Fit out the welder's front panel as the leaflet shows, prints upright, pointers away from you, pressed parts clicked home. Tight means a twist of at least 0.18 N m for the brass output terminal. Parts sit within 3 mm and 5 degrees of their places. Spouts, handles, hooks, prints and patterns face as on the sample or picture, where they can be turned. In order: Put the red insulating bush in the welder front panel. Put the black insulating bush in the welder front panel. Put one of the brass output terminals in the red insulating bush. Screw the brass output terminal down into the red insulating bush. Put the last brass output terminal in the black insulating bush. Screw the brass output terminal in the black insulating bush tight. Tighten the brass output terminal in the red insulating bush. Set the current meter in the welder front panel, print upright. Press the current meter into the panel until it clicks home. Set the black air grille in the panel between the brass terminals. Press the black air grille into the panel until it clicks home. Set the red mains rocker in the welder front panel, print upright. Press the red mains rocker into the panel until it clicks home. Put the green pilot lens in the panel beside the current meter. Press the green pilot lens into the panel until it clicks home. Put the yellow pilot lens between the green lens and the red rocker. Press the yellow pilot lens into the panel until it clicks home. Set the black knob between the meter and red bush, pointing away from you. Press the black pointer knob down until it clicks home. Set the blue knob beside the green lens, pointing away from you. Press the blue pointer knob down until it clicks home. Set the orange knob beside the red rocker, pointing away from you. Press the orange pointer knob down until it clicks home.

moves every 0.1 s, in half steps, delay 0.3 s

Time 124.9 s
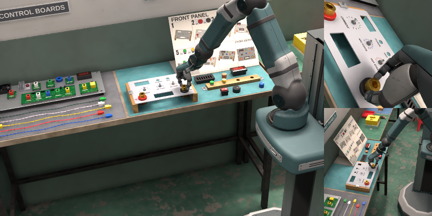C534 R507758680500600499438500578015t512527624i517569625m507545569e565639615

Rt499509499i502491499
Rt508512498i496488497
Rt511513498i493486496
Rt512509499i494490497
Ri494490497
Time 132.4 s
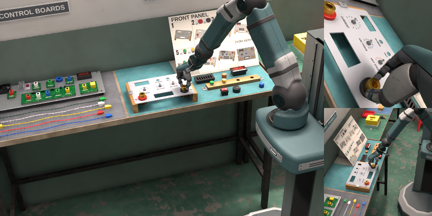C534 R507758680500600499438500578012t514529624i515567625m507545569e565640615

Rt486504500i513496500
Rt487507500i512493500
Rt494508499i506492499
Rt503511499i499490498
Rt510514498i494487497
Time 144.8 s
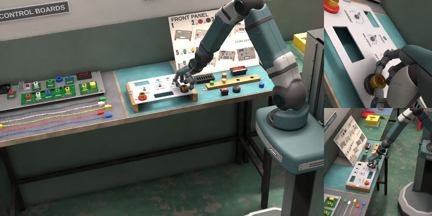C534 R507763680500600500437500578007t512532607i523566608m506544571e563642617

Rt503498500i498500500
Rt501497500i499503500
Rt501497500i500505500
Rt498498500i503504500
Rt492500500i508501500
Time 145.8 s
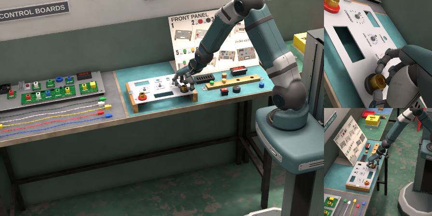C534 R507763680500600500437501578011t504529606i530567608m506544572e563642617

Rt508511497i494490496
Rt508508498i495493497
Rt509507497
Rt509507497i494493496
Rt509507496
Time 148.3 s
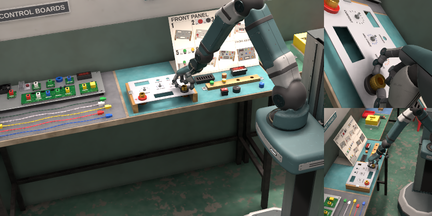C534 R507763680500600500437501578004t506534607i528563607m506544572e563642617

Ri494493496
Rt512508495i494492495
Rt512508495i495491496
Rt512509495i497491496
Rt509497499i498501499
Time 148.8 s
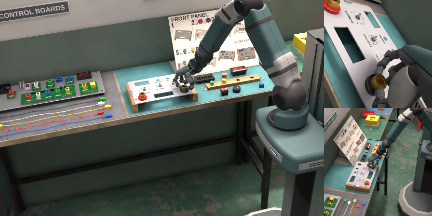C534 R507763680500600500437500577007t508533607i522566608m506544572e563642617

Rt505497499i499504499
Rt502496499i500505499
Rt496498500i503504500
Rt491500500i508500500
Rt487502500i512496500
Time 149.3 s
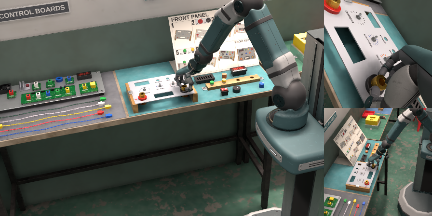C534 R507763680500600500437501577013t518528606i518570607m506544572e563642617

Rt488503500i511495500
Rt495505500i505494500
Rt502509499i498491498
Rt507512498i494489497
Rt508509498i494491497
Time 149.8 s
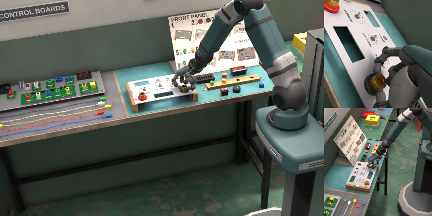C534 R507763680500600500437501578009t503530606i531566607m506544572e563642617

Rt508508498
Rt509507497i495493496
Rt509507496i495493496
Rt509507495i494493495
Rt509508495
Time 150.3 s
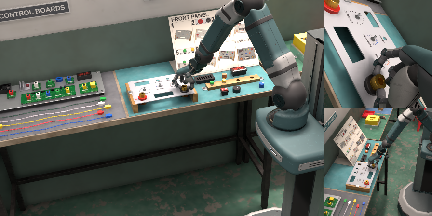C534 R507763680500600500437500577004t507534607i528563608m506544572e563642617

Rt510508495i495493496
Rt510508495i495492496
Rt508509495
R509500510t503508496i497492496
Rt501503498i498497498
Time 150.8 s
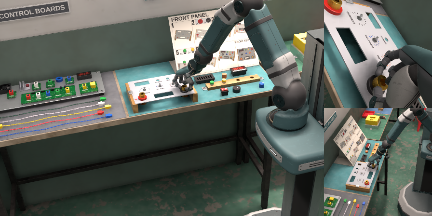C534 R506763679500600500436500577007t515532606i522565607m506544572e563642617

R513500510500504502500t500498500i497504500
Rt501495500i498507500
R509498508
R498498500
R496500497500500500500
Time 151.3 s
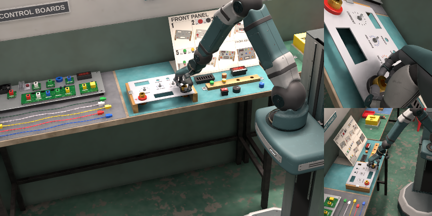C534 R508763680500600500437500578012t518529606i518569607m506544572e563642617

hold
hold
Rt499498501i499499501m500500502
Rt498497501
Rt498495500i499501500
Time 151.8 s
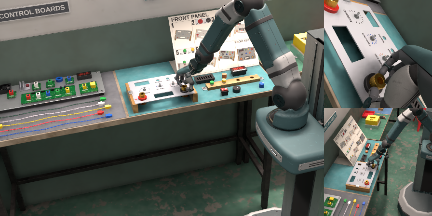C534 R507763680500600500437500578016t518527606i518571607m506544572e563642617

R500488500t499496500
R498474500
R477468494500496500500i500501500
R445470487500490500500
R420482481500484500500
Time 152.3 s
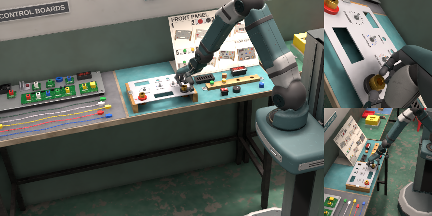C534 R507761680500600500437500578021t516522606i517572607m506544574e564641616

R406492478500482500500
R401498475500482500500
R397500475500482500500
R397502473500484502500
R397502473500484502500
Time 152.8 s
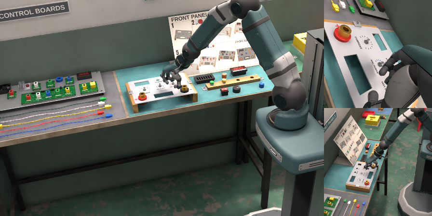C534 R488756675501600500427501569022t517521607i517572607m506544574e557643614

R407508476500486502500
R422518479500488502500
R450528486
R477530492
R494522497
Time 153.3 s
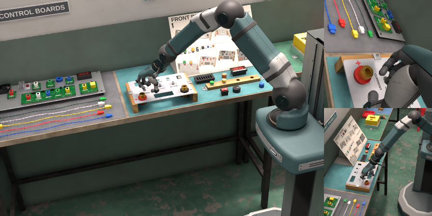C534 R463759670501600500419501559022t517521607i517572607m506544574e545652615

R500510498
hold
hold
Rt500502500i500498500
Rt501505500i501495500
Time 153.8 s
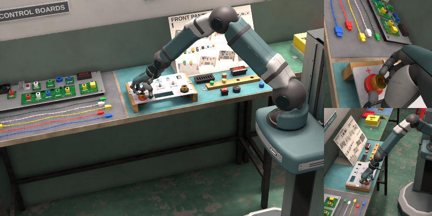C534 R460763668500600500419500558022t517521607i517572607m506544574e542655616

hold
Ri500495500
Rt500502500i500495500
Ri499500500
Rt500502500i500501500
Rt500503500
Rt500504500
hold
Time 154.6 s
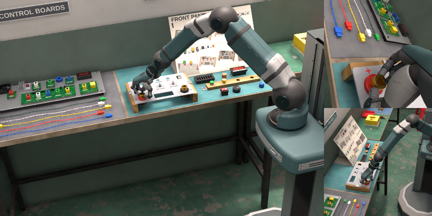C534 R460763668500600500419500558012t517529607i517568608m506544574e542655616

Rt500500499i500498499
Rt501503498i501494498m500500498
Rt501506497i501491497m500500497
Rt501507497m500500497
Rt501508497m500500497
Ri502492497m500500497
Rm500500497
Rm500500497
hold
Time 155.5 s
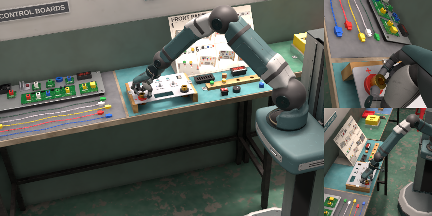C534 R460763669500600500419500558010t518530606i517566608m506544569e542655616

Rm500500497
hold
Rm500500497
hold
hold
Rm500501499
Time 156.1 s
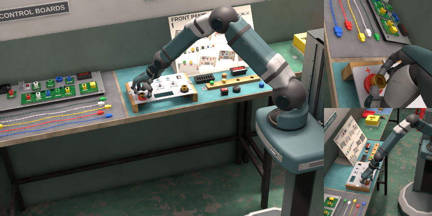C534 R461763669500600500419500558010t518530606i518566608m506544564e542655616

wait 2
Ri501493497m500500501
Rt500499500i500502500m500499502
Rt500497500i501505500m500499503
Rt496497500i504504500m500500503
Rt491499500i509501500
Rt487502500i511497500m500500502
Rt489504500i510495500m500500502
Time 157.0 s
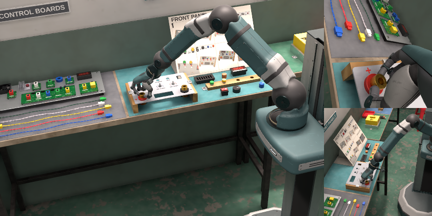C534 R460763668500600500419500558013t518528606i519569608m506544565e542655616

Rt496506499i504494499
Rt503509499i497491498
Rt507512497i493489496m500500501
Rt509509498
hold
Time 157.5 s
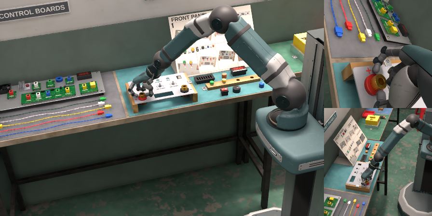C534 R460763668500600500419500558007t504532606i531564607m506544568e542655616

Rt509508496i495493496m500500501
Rt509508496
Rt509508495i494492495
Rt510509495i494492495
Rt509509495i494492496
